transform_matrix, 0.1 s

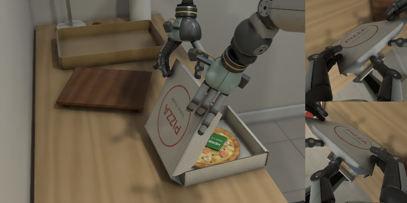R 547 -74 238, 16 45 -88, 72 -66 -21, 71, tips 0 -45 145, 23 43 147, 0 43 147, -23 102 129. L 535 72 239, 24 -41 -88, -58 -79 21, 69, tips 0 45 145, 23 -42 146, 0 -42 146, -23 -100 131. Base. Camera 840 849 791, -18 -81 -56, -97 22 -1
right matrix: 0.677 0.718 0.163 0.547 0.595 -0.664 0.452 -0.074 0.432 -0.209 -0.877 0.238; gripper: 0.071; thumb: 0.000 -0.045 0.145; index: 0.023 0.043 0.147; middle: 0.000 0.043 0.147; ring: -0.023 0.102 0.129
left matrix: 0.778 -0.579 0.244 0.535 -0.458 -0.789 -0.410 0.072 0.430 0.207 -0.879 0.239; gripper: 0.069; thumb: 0.000 0.045 0.145; index: 0.023 -0.042 0.146; middle: 0.000 -0.042 0.146; ring: -0.023 -0.100 0.131
base: 0.000 0.000 0.000

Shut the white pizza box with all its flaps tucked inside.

right matrix: 0.660 0.743 0.109 0.543 0.608 -0.614 0.504 -0.075 0.441 -0.267 -0.857 0.248; gripper: 0.068; thumb: 0.000 -0.044 0.145; middle: 0.000 0.042 0.147; ring: -0.023 0.103 0.129
left matrix: 0.764 -0.614 0.201 0.531 -0.474 -0.744 -0.472 0.072 0.439 0.265 -0.859 0.249; thumb: 0.000 0.044 0.144; index: 0.023 -0.043 0.146; middle: 0.000 -0.043 0.146; ring: -0.023 -0.103 0.128
